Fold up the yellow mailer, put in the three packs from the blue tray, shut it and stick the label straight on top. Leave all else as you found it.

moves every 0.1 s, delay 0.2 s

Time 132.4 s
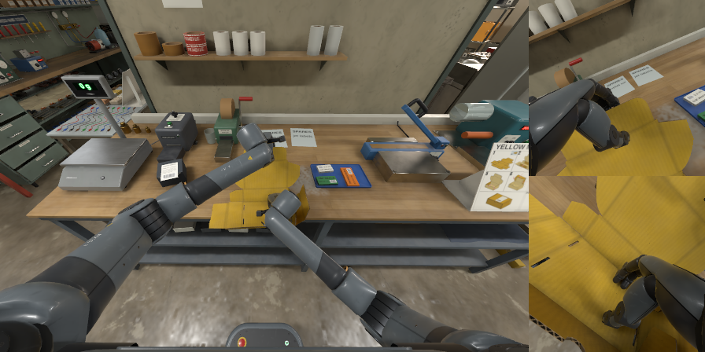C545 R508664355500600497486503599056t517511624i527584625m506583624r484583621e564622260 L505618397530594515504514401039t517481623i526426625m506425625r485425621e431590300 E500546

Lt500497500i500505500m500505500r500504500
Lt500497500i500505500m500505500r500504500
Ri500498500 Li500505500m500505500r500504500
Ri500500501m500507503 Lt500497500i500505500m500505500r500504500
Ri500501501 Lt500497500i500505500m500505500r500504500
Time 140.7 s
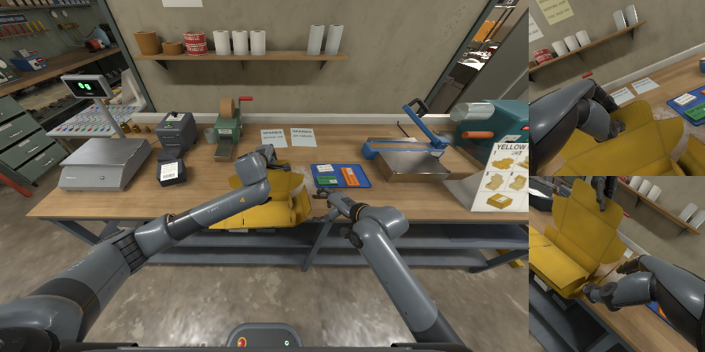C545 R552640337479595524476471593073t568527614i529610622m506624621r486563621e589616218 L507612372530589533504533406000t517463623i524449624m506450623r487451621e419602286 E500546

R499502501500500500500
hold
R499501501500499500500
R492505503503494502500 L500508498
R484509505506489505500 L500508497
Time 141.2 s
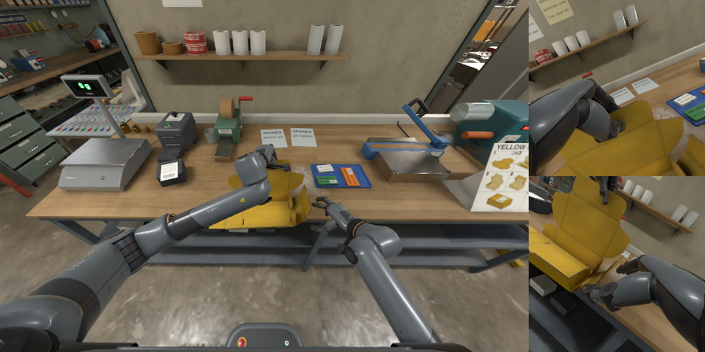C545 R552647335476592530480465591073t568527614i529610622m506624621r486563621e585616211 L507612372530589533504533406000t517463623i524449624m506450623r487451621e419602286 E500546

R482512507507487506500
R482512507507487506500
R481511506507487505500i500501500
R481510506507486504500
R482509507508486503500
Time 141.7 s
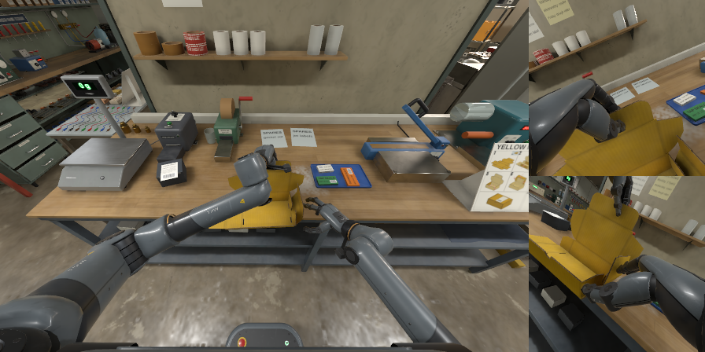C545 R544651338463587533467454582073t568527614i529610622m506624621r486563621e596612218 L507612371530590533504533406000t517463623i524449624m506450623r487451621e419602286 E500546

R485508507508488501500i500502499
R488507507506491499500i500503498
R487505507503494498500i501506497
R484502506501496498500i501507496
R485501505500498498500i501507496e481529487 Li499513494m500511493
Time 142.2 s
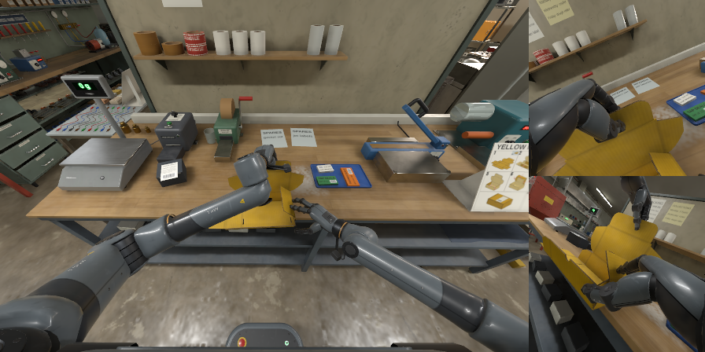C545 R534655341453580536452442565073t568527614i529609622m506624621r486563621e614594241 L506612371530590533504533406000t517463623i524449624m506450623r487451621e418602286 E500546

R491501506i501507496e480529485 Lr501509495e500500500
R495501508i501507496e484520492
R496501510499500498500e489513500
R496501510i500504498e491510503
R497501510t500501500i500501499e492508504 Li499511495m500512493
